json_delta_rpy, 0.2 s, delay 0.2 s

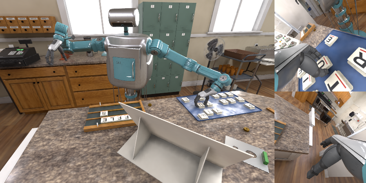R 421 -342 314, 0 0 -100, 100 0 0, 96, tips 15 -12 123, 21 106 124, 4 106 125. L 164 620 19, 1 -2 -100, -46 89 -2, 40, tips 16 -19 124, 21 -73 125, 4 -74 125. Base. Camera 1033 458 542, -82 -31 -48, -35 94 -1

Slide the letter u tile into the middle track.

{"left": {"position": {"x": 2.9, "y": -5.2, "z": 16.8}, "grip": 0.24, "thumb": {"thumb_x": -1.0, "thumb_y": 4.6, "thumb_z": 1.7}, "index": {"index_x": 0.5, "index_y": -1.1, "index_z": 0.9}}}
